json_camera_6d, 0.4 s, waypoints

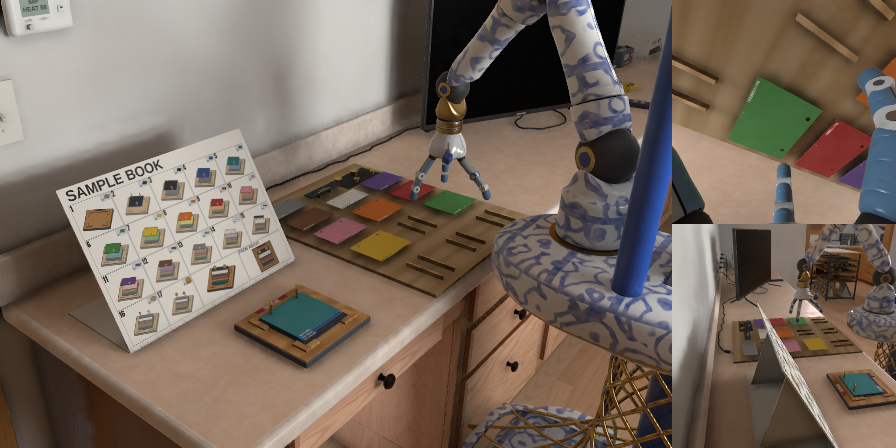R 258 -81 1640, -1 89 45, -78 -28 56, 142, tips 0 -112 126, 70 40 147, -69 40 147. Base. Camera 1492, 1 -89 -45
{"arm": {"position": [0.258, -0.081, 1.640], "rotation": [-0.627, 0.344, -0.699, -0.779, -0.285, 0.558], "gripper": 0.142, "thumb": [0.000, -0.112, 0.126], "index": [0.070, 0.040, 0.147], "middle": [-0.069, 0.040, 0.147]}, "base": [0.000, 0.000, 0.000]}

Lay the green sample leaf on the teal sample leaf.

{"arm": {"position": [0.285, -0.098, 1.674], "rotation": [-0.629, 0.349, -0.695, -0.778, -0.287, 0.559], "gripper": 0.142, "thumb": [0.000, -0.112, 0.127], "index": [0.070, 0.040, 0.147], "middle": [-0.069, 0.040, 0.147]}, "base": [0.000, 0.000, 0.000]}
